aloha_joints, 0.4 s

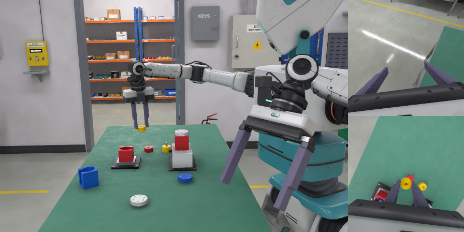R joints 103 70 -95 77 -91 102 96, 456 -529 129, -6 -7 -100, -100 1 6, 38. L joints 94 73 -69 124 -105 96 62, 472 353 223, 52 14 -84, 26 -97 0, 128. Torso joints 345. Base. Camera 820 850 521, -34 -91 -24, -93 36 -2
[1.648, 1.276, -1.209, 2.166, -1.828, 1.673, 1.083, 1.00, 1.793, 1.217, -1.659, 1.336, -1.593, 1.773, 1.681, 0.30, 0.345, 0.000, 0.000, 0.000]

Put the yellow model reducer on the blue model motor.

[1.648, 1.276, -1.209, 2.167, -1.828, 1.672, 1.083, 1.00, 1.744, 0.977, -1.643, 1.222, -1.584, 1.758, 2.188, 0.21, 0.345, 0.000, 0.000, 0.000]
